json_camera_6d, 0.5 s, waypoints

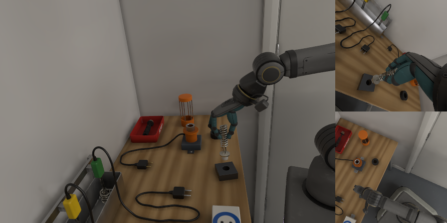R 159 66 691, 12 90 42, -94 -5 35, 13, tips 13 26 105, 18 50 105, 4 54 105. Base. Camera 512, -12 -90 -43
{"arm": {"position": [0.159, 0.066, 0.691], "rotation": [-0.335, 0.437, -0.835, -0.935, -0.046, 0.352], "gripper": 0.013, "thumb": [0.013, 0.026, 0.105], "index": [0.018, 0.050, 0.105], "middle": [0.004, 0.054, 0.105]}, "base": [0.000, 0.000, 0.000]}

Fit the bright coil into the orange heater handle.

{"arm": {"position": [0.098, -0.024, 0.769], "rotation": [-0.335, 0.437, -0.834, -0.935, -0.045, 0.352], "gripper": 0.000, "thumb": [0.014, 0.040, 0.100], "index": [0.017, 0.041, 0.102], "middle": [0.004, 0.049, 0.103]}, "base": [0.000, 0.000, 0.000]}
